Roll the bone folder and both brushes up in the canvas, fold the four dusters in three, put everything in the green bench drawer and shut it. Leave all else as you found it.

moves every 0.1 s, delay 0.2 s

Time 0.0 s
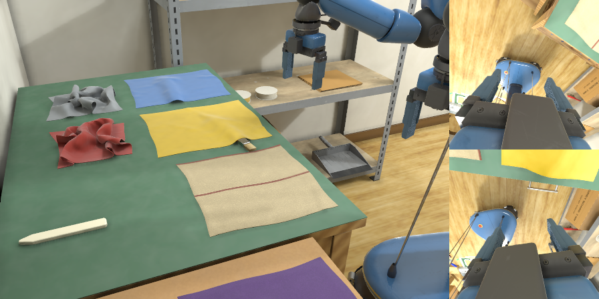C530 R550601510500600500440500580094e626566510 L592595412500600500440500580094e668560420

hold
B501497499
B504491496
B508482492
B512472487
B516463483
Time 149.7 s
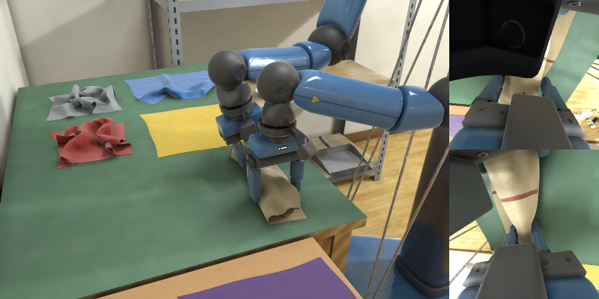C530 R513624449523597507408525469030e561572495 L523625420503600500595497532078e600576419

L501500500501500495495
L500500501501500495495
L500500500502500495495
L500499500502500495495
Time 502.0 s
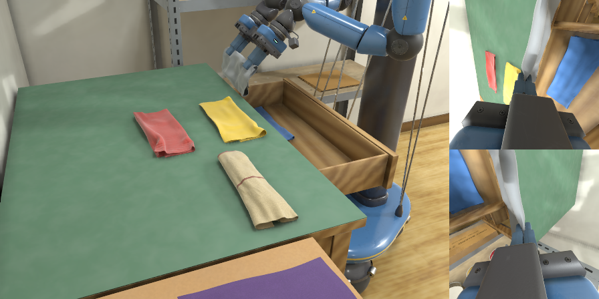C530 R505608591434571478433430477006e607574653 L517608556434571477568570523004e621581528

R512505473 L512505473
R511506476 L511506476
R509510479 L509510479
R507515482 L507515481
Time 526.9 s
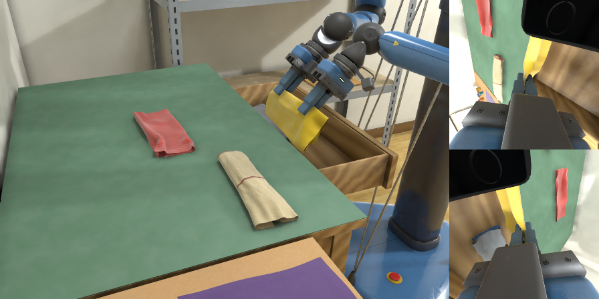C530 R536611512434572478432430477009e617577593 L547611481434572477568569523007e656579461

R502512494 L502512494
R501504498
L500500500
hold
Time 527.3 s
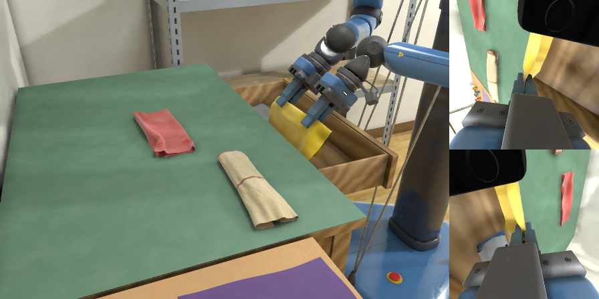C530 R537617508434572478432430477009e614578591 L548617477435572477568569523007e660578460

hold
hold
hold
hold
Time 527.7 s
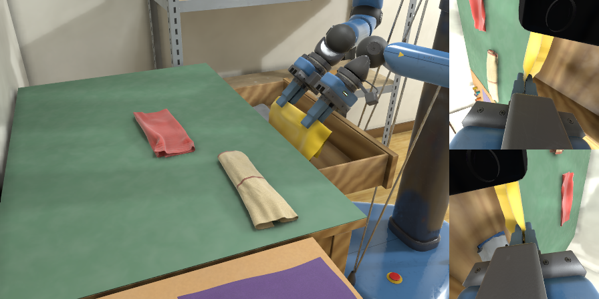C530 R537617508434572478432430477009e614578591 L548617477435572477568569523007e660578460

hold
R499508499 L498507500
R498516499 L497515499
R497518499499499500500 L497519498
R497517499 L497519499
R497518499500500499500 L497519499
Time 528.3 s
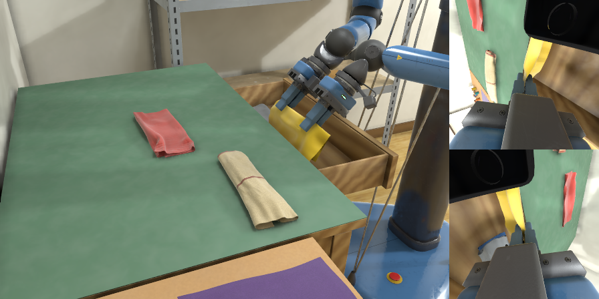C530 R536621508434572478432430477009e614578591 L547620477435572477568569523007e660578460

R497518498 L497518499
R497519498 L497518499
R497519499 L497518499
R500517500 L499518500501500499500
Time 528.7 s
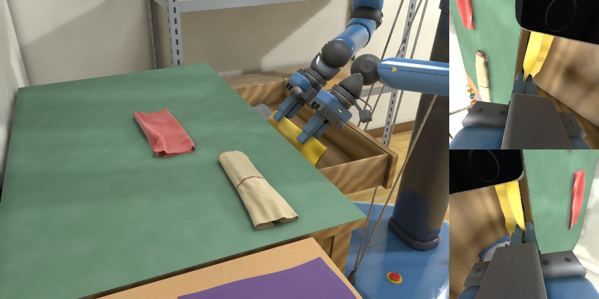C530 R535629507435572477432431477009e614578589 L546629476435572477568569523007e659578461

R504516502500500499500 L503516501
R509515504501500498500 L509515503501500498500
R513514505501500497500 L514514505501500497500
R515514506502500495500 L516513506502501495500
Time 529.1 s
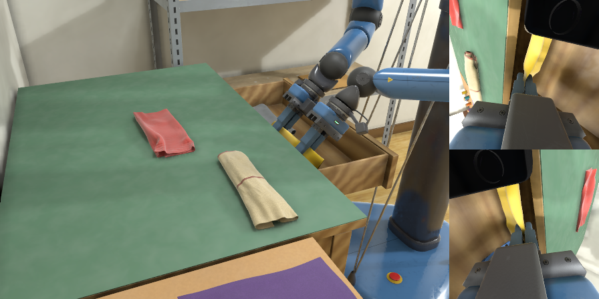C530 R535637507435573477431431477009e614578588 L545637476435573477569569524007e657579462

R515514506503499493500 L515514506502501493500
R515514505503499492500 L515514506503500492500
R515514505503500492500 L514514506503500492500
R515514506503500492500 L515514505503500492500
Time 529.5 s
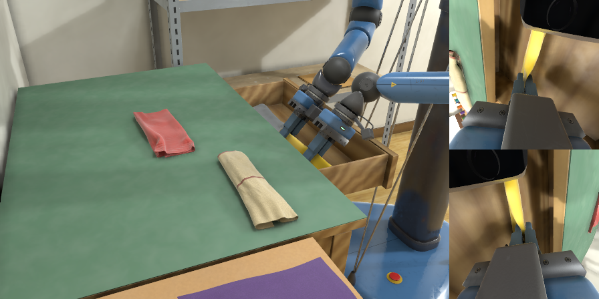C530 R541643510440578479427437474009e614578589 L552643478440578479573563525007e659578461

R515513506503500492500 L515513505503500493500
R515513506502500492500 L515513506503500493500
R514513505502500493500 L514513506502500493500
R509508503502500496500 L508508503501500495500
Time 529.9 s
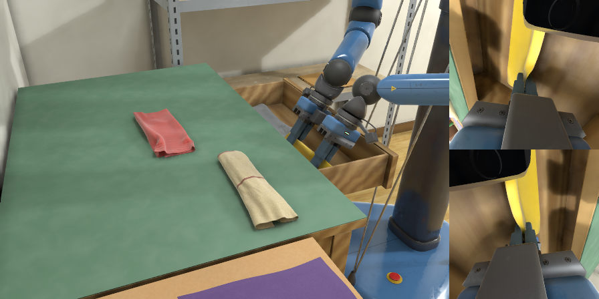C530 R547649512450585483420447472009e614578590 L558649481450585483580553528007e659578460

R503502501501500498500
R500500500 L500500500
hold
hold
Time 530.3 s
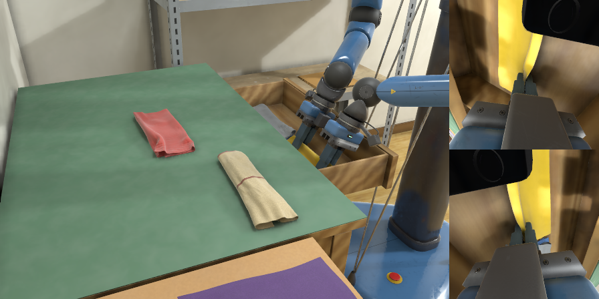C530 R552653513456589484416453471009e613578590 L562653482456588484584547528007e658578460

R500499500500500501510 L500499500500500500506
R499499500500500501515 L500499500501500500517
L500499500
R499499500500501500500 L500499500
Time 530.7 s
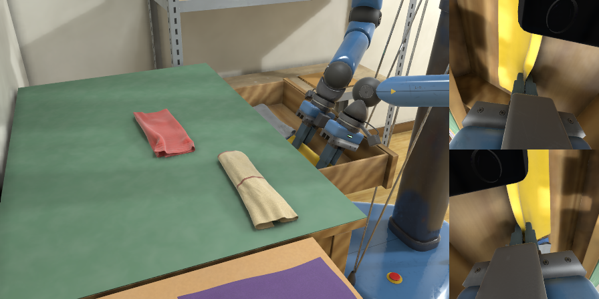C530 R551653513456588485417453471009e613578590 L562653482456588484584547529007e658578460

hold
R501498501 L501498501
R506490503 L505490502
R510482504500500499500 L510482504500500499500
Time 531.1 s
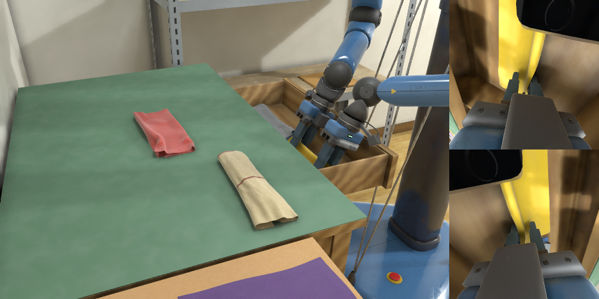C530 R551652513455588485416453472024e613578590 L562652482456588485584547529024e659578460

R509478503500500498500 L510478503
R506477502501500498497 L505477502501500498497
R503475501501500498500 L503476501
R501475500501500498494 L501476500501500498495
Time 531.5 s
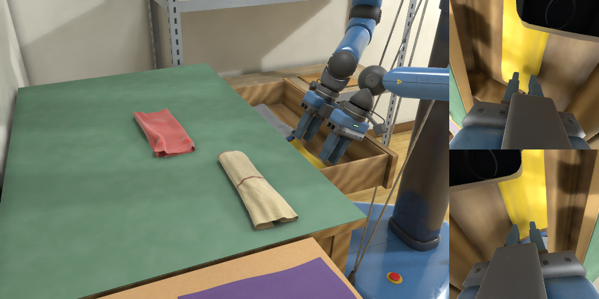C530 R555645515457589485416455471024e614577593 L566644483457589485584546529024e661577458

R499476500501500498500 L500476500501500498500
R498477500500500499492 L498476500500500498500
R495477501500500499500 L495477501
R491478502 L491478501500499499496
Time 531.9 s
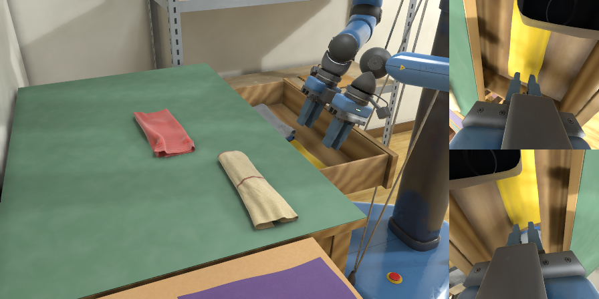C530 R555635515459590486414457471018e615577594 L566635483459590487585543530019e663577458

R487478502501500499500 L487479501
R486480502 L486480501501500499500
R490488502 L491488500
R497496501500500500497
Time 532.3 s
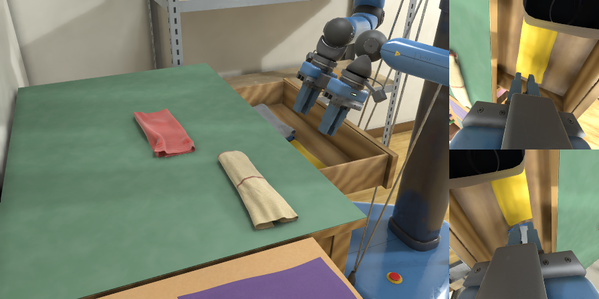C530 R552625516461591486414459471016e616577592 L562625484461591486586542530015e659578460

hold
hold
hold
hold
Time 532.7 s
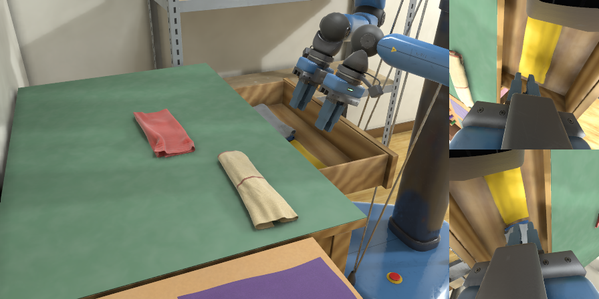C530 R549622516461591487414459470013e616578590 L560622484461591487586541530015e656579462

hold
R484494500 L485493500499500500497
R468487501 L469486500
R461486502500500500503 L462485500
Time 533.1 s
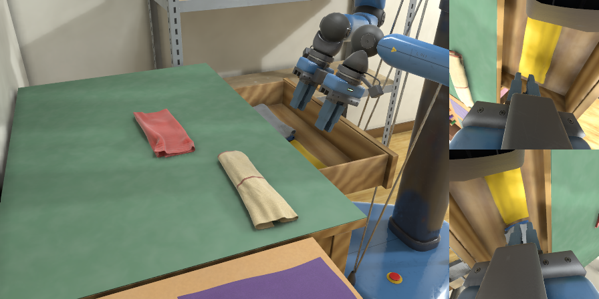C530 R548622516461591487414459470013e616578590 L560622484462591487586541530015e656579462

R461488502500500500497 L462488500
R462491502 L462491500500500500497
R462494502500500500496 L463494500
R462496502500500501500 L462496501499500501500
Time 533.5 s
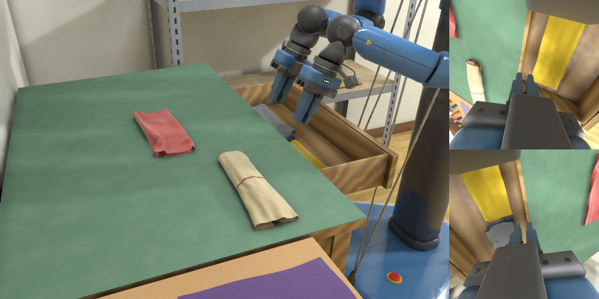C530 R532616517462591486414459470013e613580580 L543616484462591487586541530010e642581468

R461498502 L461497501
R461499502500500501500 L460498502500500501500
R460498503 L460498502500500502500
R460498502499500502500 L461498501500500502503
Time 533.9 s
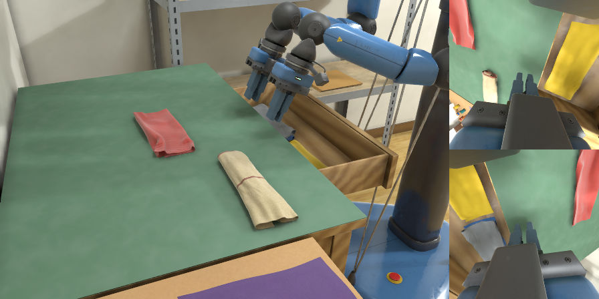C530 R515615518461591486414459470009e603581570 L526615485461591486586541530010e626580472

R461498500 L461498500500500501503
R462499499 L462499498499500501503
R461499497500500501500 L463499497499500502503
R461500496500499502500 L464500496500499501496
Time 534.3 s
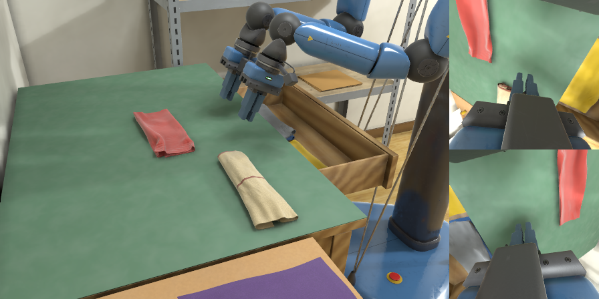C530 R497615519460590485415457470008e592580564 L509614485460590486585543530011e611576475

R460500495 L464500495500498501500
R460501494500498501500 L464501495
R461501493500498501503 L464501495500499501500
R462502492499498501503 L465502493500498501500
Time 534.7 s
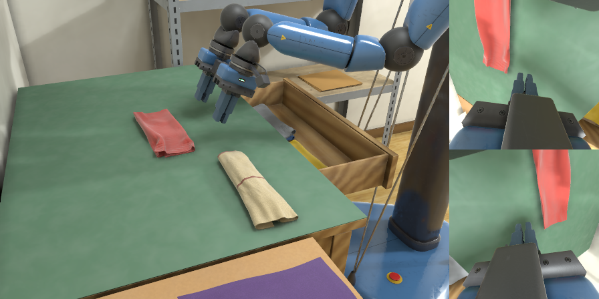C530 R482615518458590485416456470008e578577559 L494615484459590484584544531007e597570477

R463503491499498501503 L467503492500498501500
R465507490500499500503 L468507491
R470510489500499500497 L470510490500499501500
R483507493 L482507493
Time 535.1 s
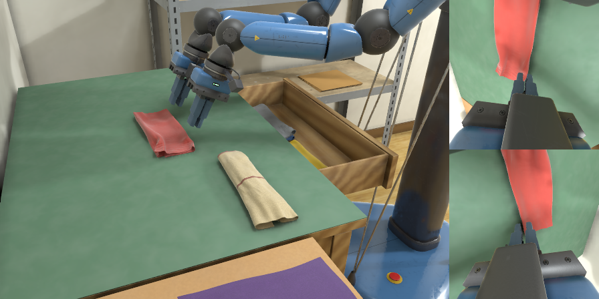C530 R463617514458589483417455467011e563570554 L477616481458589483583545533007e582560478

R495502498
hold
hold
hold
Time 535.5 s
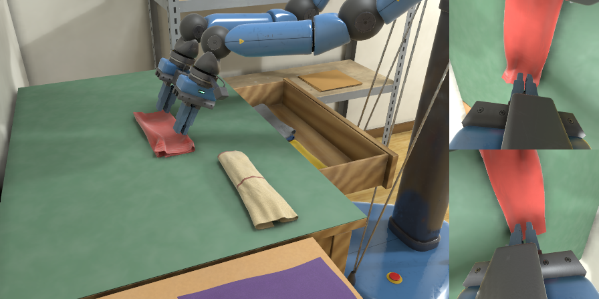C530 R456619512459589483417455467011e555565551 L470619478458589483583545533007e573551478

hold
hold
hold
hold
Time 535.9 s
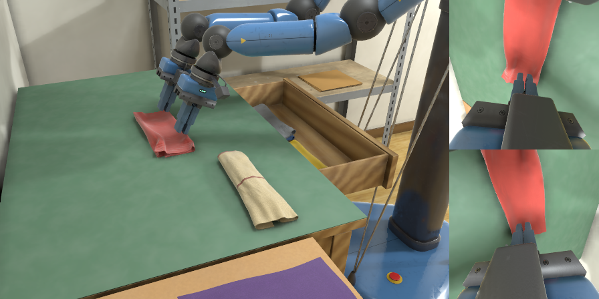C530 R456619512458589483417455467006e555565551 L471619478458589483582546533007e573552478

hold
hold
R500505499 L500505501
R500511499 L500511501
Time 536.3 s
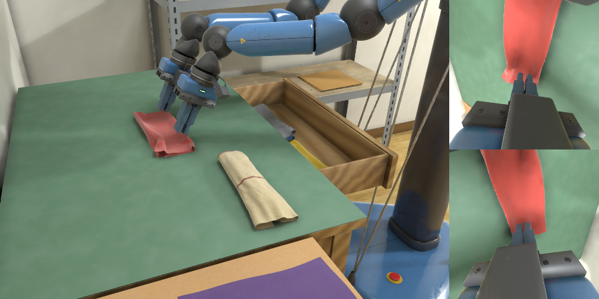C530 R456619512458589483417455467006e555565551 L471619478458589483582546533007e573552478

R500513500 L500513501500500499500
R500511500500500501500 L500512501
R500506500 L500506501
R501502500 L501502501
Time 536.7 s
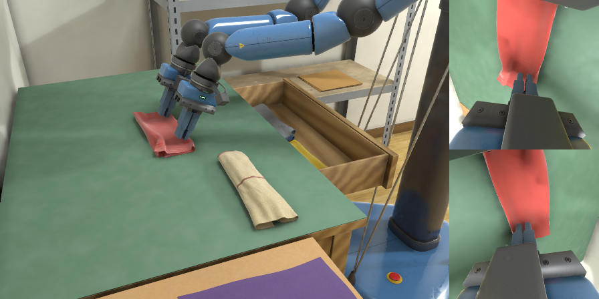C530 R456624511458589483417455467006e555565551 L471623479458589483583545533007e572550478

hold
hold
hold
L500500500
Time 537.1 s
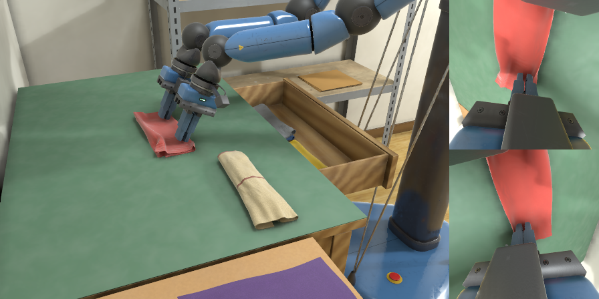C530 R456625511458589483418454467006e555565551 L471625479458589483583545533007e571549478

R500500500
L500500500
R500500500 L500501500
R501501500500500500504 L501501500
R507501503501501498500 L507500503501500498500
R514501506502501496506 L514502506502501496504
R518503507502500495500 L517504506502501496500
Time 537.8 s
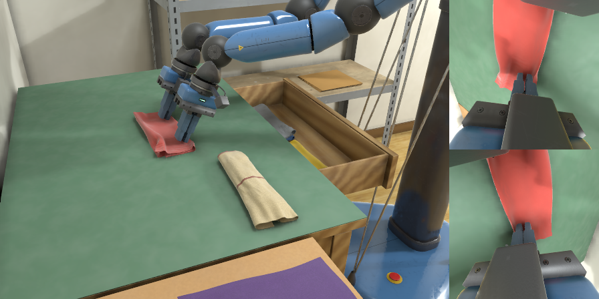C530 R456625511458589483418454467006e555565551 L471625479458589483583545533007e571549478

R518505507502500495503 L517504506501500496507
R518506508502501495500 L518506507501500495500
R519508508502501495504 L518508507502501495504
R519509508502500494500 L519509507503501494500
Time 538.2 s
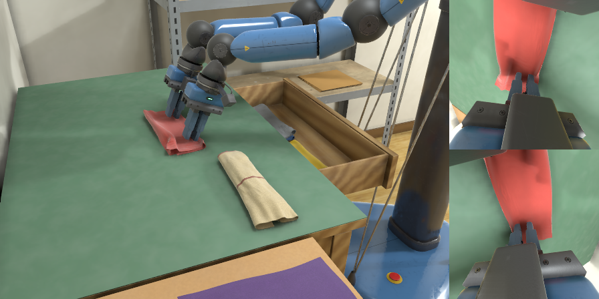C530 R463625514463592485415460466013e558567552 L477625481463592485585540534013e576554478

R520510508503500493506 L520510507502500494505
R521511509503501493500 L520511507502500493500
R522512509503501492505 L521511507503501492506
R521511510503500492500 L522511507503501492500
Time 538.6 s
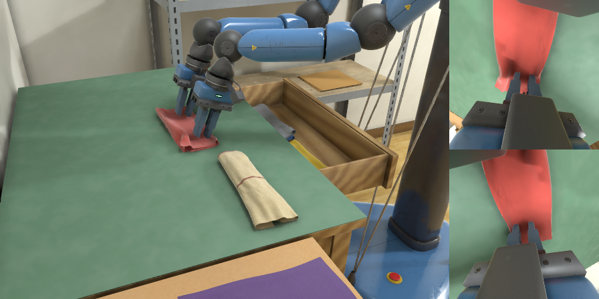C530 R470625517469594488412466466019e562569554 L484625484468594488588534534019e580558478

R522511510503500492506 L522511507502500492505
R522511510503501492500 L521511508502500492500
R522510509503501492500 L522510508503500492500
R522509510503501493500 L522510508502501493500
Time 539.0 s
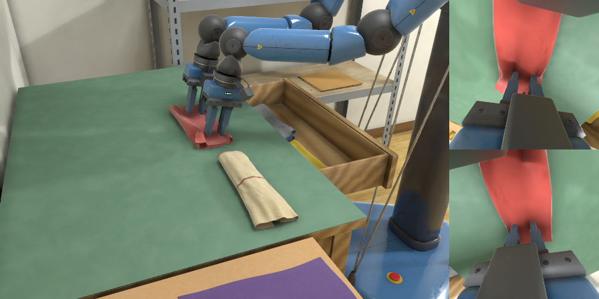C530 R478625519476597491410474465025e566571555 L491625487476597492590525534025e583561479

R522508510502500494500 L521509508502501494500
R521508509502500494500 L521508508502500494500
R521507509502500494500 L521508507501500495500
R521506509502501494500 L521507507501501495500
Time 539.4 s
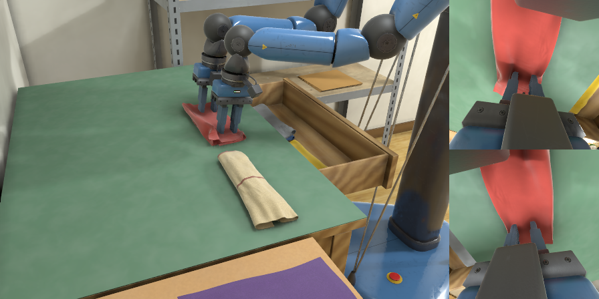C530 R487626523486599495407485466027e569573556 L501626491486599495593515534026e587563479

R521506509502501495500 L521506507502501494500
R520505509502500495500 L520506507502500495500
R520504509502500495500 L520505508501500496500
R520504508 L520505508501500496500
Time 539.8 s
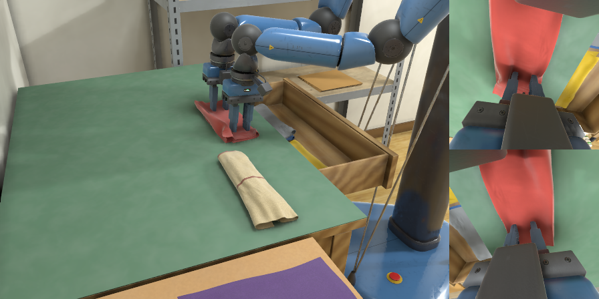C530 R496626527493600498406493466027e574575558 L509626494493600498594507534027e591566479

R520504508500501498500 L519504507
R520503508500501498500 L519504507500501498500
R519503508501500498500 L519504507
R519503508 L519504507
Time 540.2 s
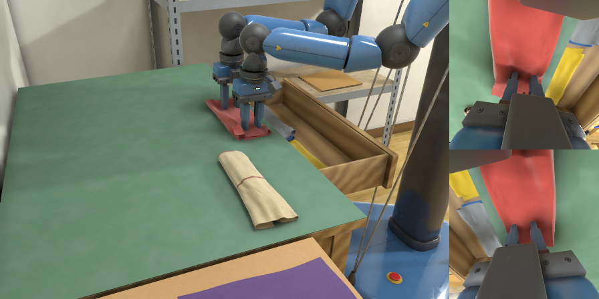C530 R503626529497600499406497467027e579577560 L516627497498600499594503534027e596569479

R519503508 L519504507501500498500
R519503508500501498500 L519503507
R518503508 L518503507500500498500
R511502505 L511503505
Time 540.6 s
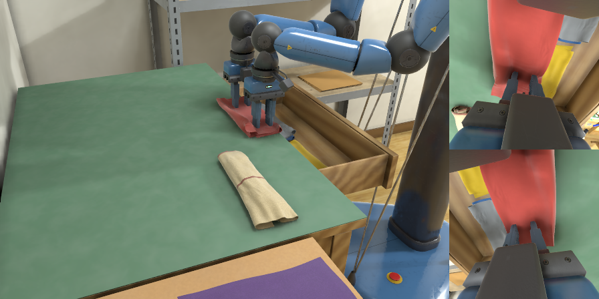C530 R512627533499600500406499467027e586579563 L525627500499600500594501533027e602572479

R504502502501500499500
L501503500
hold
hold
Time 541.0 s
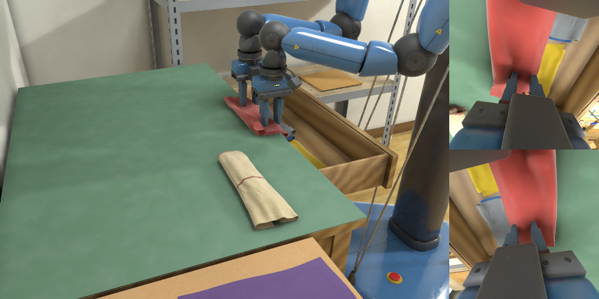C530 R517627535500600500405500468028e590580565 L530627502500600500594500533028e606574479

hold
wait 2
R501502501 L503503501
R501502501500500500509 L505503501500500499509
R503500501499500501500 L504501501500500501500
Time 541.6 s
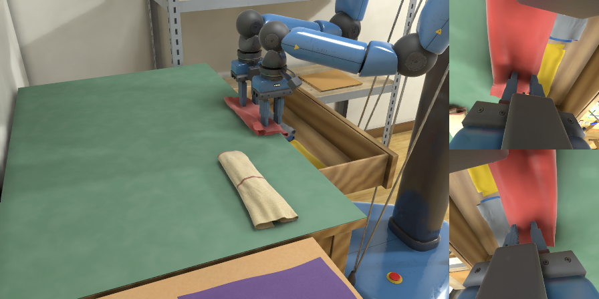C530 R517627535501600501405501468028e590580565 L530627502500600500594500533028e606574479

R504498501499500503518 L503499502499500502519
R505495502499500504500 L502496502499500503500
R506494502498500505512 L501494502499500505521
R505496501497500507500 L500496503498500507500
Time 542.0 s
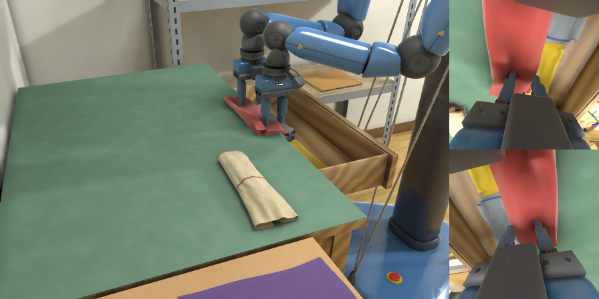C530 R519626535497600499405497468046e592580566 L531626503498600499594502533043e608575479

R503499501497500509509 L500499504496500509511
R501502501496500511500 L500501505496500511500
R500503500495500513505 L500503505496500513507
R500503500495500513500 L500504504495500513500
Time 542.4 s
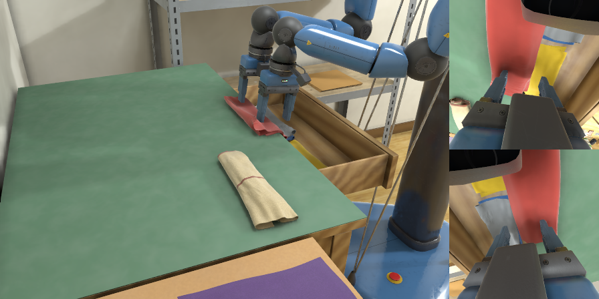C530 R520625536488599496406487468066e600581569 L531625504488599496594512532068e613576479

R500504500496500513500 L500505502495500513504
R500505501496500513500 L500505500496500512500
R501505500495500513504 L500505500496500512504
R501504500495500513500 L499505500496500512500
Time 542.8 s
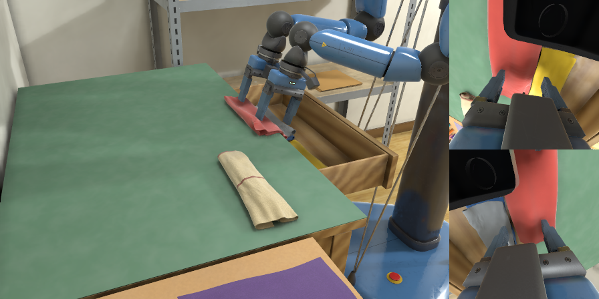C530 R520626536467594489411465470071e611580574 L531627506467594489589535531079e621578477

R500504500495500513500 L499506499496500512503
R499505500495500513500 L498506499495500513500
R498505500496500513503 L497505499495500514500
R497504499495500515500 L497506499495500515500
